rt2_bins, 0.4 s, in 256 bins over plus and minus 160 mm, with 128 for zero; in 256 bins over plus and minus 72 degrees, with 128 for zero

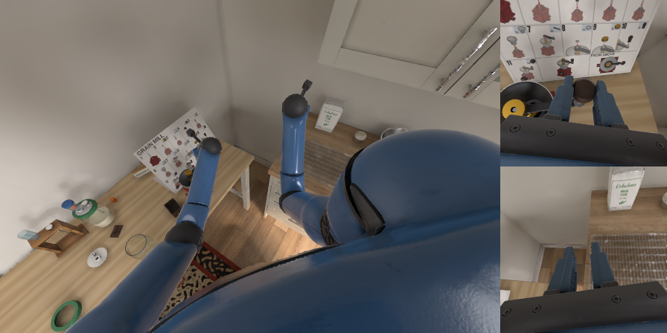R 560 -540 413, 49 -59 -64, -76 -65 0, 23. L 708 -113 251, 68 14 -72, 20 -98 0, 30. Base. Camera 111 -63 893, 51 -28 -82, -49 -87 -1

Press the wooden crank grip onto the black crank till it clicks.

0 128 128 128 128 128 128 192 123 127 124 128 128 128 255 128 128 128
